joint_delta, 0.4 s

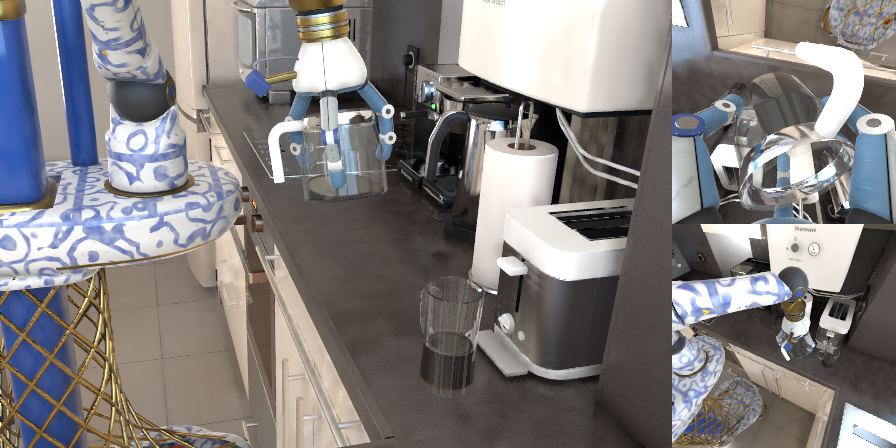R joints 111 41 73 82 -35 76 -109, 288 -459 247, 16 -4 -99, 36 93 2, 97, tips 0 -60 147, 48 27 146, -48 27 146. Torso joints 589. Camera 54 -1245 495, 26 89 -38, 96 -27 2

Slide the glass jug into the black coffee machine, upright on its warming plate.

R527488535599604533560485t500536494i454475483m547473483
